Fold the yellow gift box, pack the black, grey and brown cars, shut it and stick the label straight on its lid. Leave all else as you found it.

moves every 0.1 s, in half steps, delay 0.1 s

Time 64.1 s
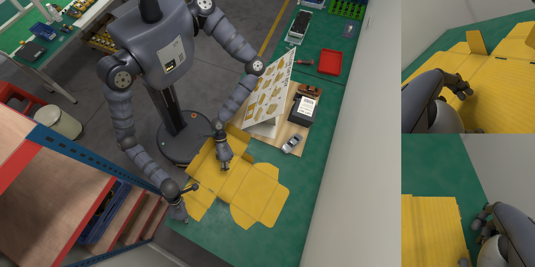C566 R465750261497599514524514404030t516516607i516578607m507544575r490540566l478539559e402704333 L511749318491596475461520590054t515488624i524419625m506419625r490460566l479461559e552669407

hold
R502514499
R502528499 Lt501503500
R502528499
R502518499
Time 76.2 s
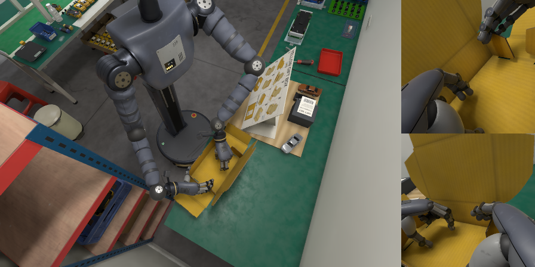C566 R486735300543560568588490453096t525482619i521612620m505613621r493618615l472612597e408711346 L511749319491596475460520590053t515487624i524419625m506419625r490460566l479461559e551669407

Ri500501500 Lt496503500
hold
Rt491506502i500492504m499494504r494491506l500494504
R503522493t491516504i500486506m499491504
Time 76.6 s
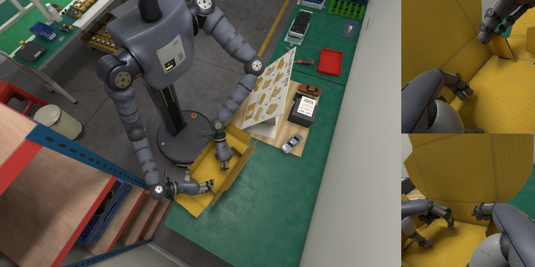C566 R486735300543560567588490453096t524480619i521613620m505613621r493618615l472612597e408711347 L511749319491596475460520590053t515487624i524419625m506419625r490460566l479461559e551669407

R503522493505500504500t492528506i500481506m499488504
R503520493t492533505i500482504m499490502
Rt491522503i500491502m499495501
Rt490504501i500495501m499494500r494490502l500496503
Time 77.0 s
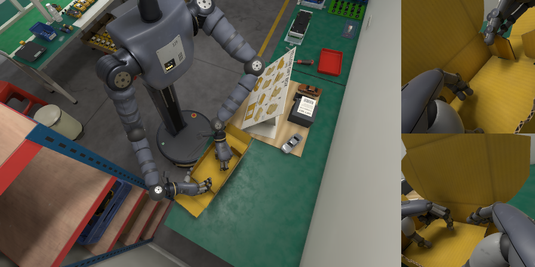C566 R485735299543560568587490453083t526499624i521594627m506601625r493611619l472606601e408710346 L511749319491596475460520590054t515487624i524419625m506419625r490460566l479461559e551669407

R508522497t489496499i500502500m499497500r495485502l501490506
R508522497502500503500t489491499i500505500m499500500
Rt489490498i500507499m499503500r495491502 Lt496503501
Rt489494500i500512497m499510499r495507501l500508495 Lt496503501
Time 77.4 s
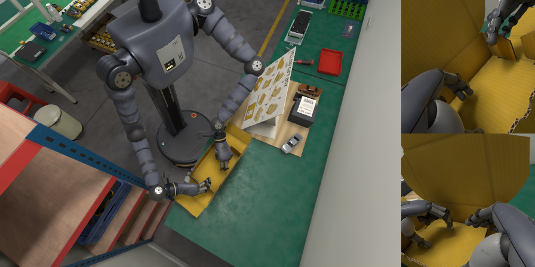C566 R486735299543560568588490453082t526498624i521593627m505596626r492602620l472598605e408710346 L511749319491596475460520590054t515487624i524419625m506419625r490460566l479461559e551669407

Rt489496500i500510497m499509499
Rt489498500m499507499
Rt489504502i500486500m499486500r495478501l500486506
Ri500485501
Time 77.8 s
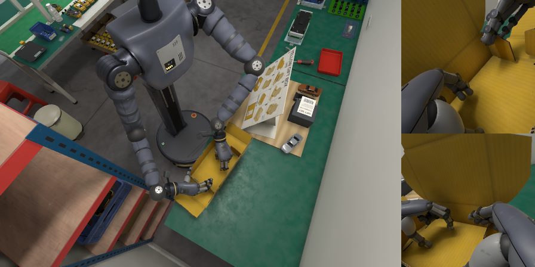C566 R486735299543560567588490453096t526489623i521605624m505606625r493609620l473603603e408710346 L511749319491596475460520590053t515487625i524419625m506419625r490460566l479461559e551669407

hold
Rl500496501 Lt496504499
Rt488503501r496493501
Rt488502500
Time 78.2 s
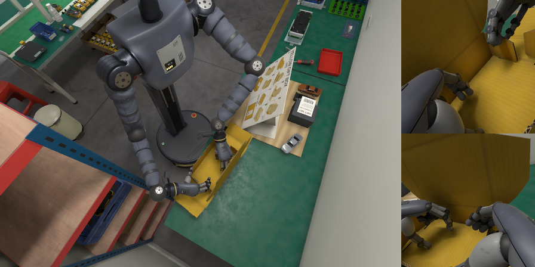C566 R486735299543560567588490453084t527491624i521590625m505591625r492592621l472588610e408710346 L511749319491596475460520590054t515487625i524419625m506419625r490460566l479461559e551669407

Rt488501500
R502522499
R504520495503500500500
R505520494502500499500i500501500
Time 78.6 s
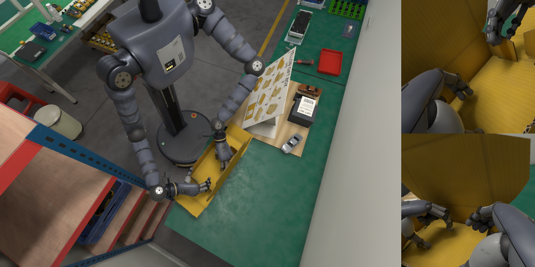C566 R486735299543560568588490453084t527491624i521590625m505591625r492591621l472586610e409710345 L511749319491596475460520590054t515488624i524419625m506419625r490460566l479461559e551669407

R505520494502500499500
R505518494 Lt495503501
hold
R502520496
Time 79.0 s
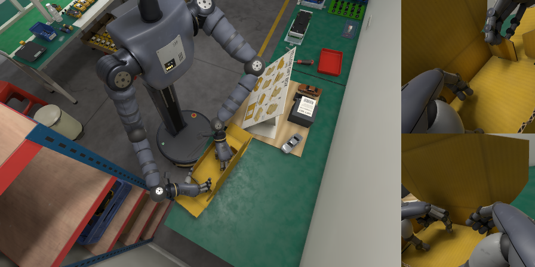C566 R487735298544559567587489453085t527491624i521591625m505591625r491588621l472583611e409710345 L511749319491596475460520590054t515488624i524419625m506419625r490460566l479461559e551669407

R502520496
Rt500499500i500505500m499507500r500506500l502500500 Lt496504500
Rt500499500i500504500m499508500r499513499l503506498
Rt499500500i500504500r498514498l503509497
Ri500504500r495514498l503509497
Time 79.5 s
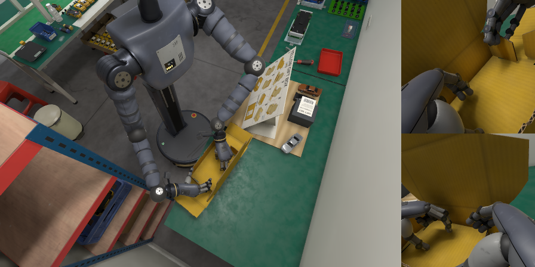C566 R487735298544560567587488453090t530490623i521594626m505596625r493593621l474584611e409710345 L511749319491596475460520590054t515487625i524419625m506419625r490460566l479461559e551669407

Rr492512498l502508497
Rr492507500l501502499
Rr493499502l500495502
Lt496504499
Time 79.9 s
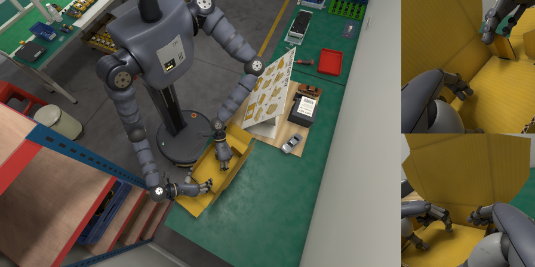C566 R487735298545560567587487453095t530490623i521598625m506600625r493607619l475592608e409710345 L511749319491596475460520590054t515487625i524419625m506419625r490460566l479461559e551669407

R504518495505500504500
hold
hold
L506498501
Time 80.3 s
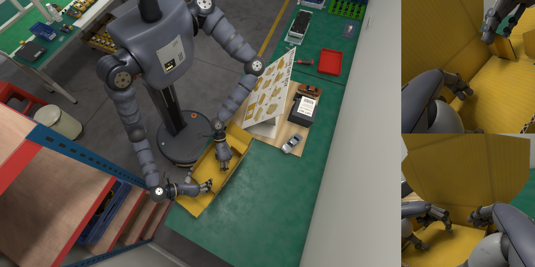C566 R487735298545560567587486453094t531490623i521598625m505598625r493604621l474588609e409710345 L511749319491596475460520590054t515488624i524419625m506419625r490460566l479461559e551669407

Rl500498500 L507476503
Rl500495501 L507442507500498500500t499501501
Rl500495501 L510422520502494503500t503498501e537452518
Rl501495501 L521432546505490507500t504497500e544452535
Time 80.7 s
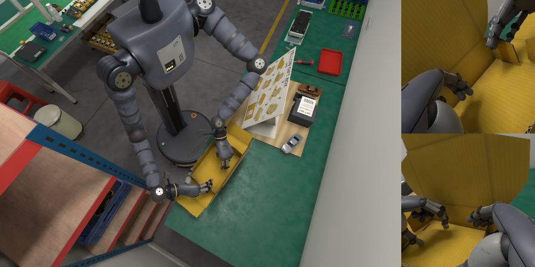C566 R487735298545560567587486453094t531490623i521598625m505598625r493604621l474587610e409710345 L511745319492596475460520589057t511491624i524419625m506419625r490460566l479461559e554666409

Rl502495501 L531452574506486508500e548464557
Rl503495501 L538472591505484511500e546476575
L541486596505484511500e541484584
L543496595506486508500e535488590
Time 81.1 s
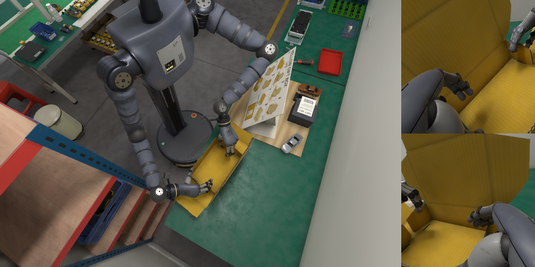C566 R487735298545560567587486453093t531490623i521598625m505598625r493604621l474582611e409710345 L517730335489597476450515585054t515488624i524419625m506419625r490460566l479461559e565658420

L543500595505486507500e529490595
L543500595503486508500e523486601
L543500595503490508500e517482606
L542506590503492508500e509484609
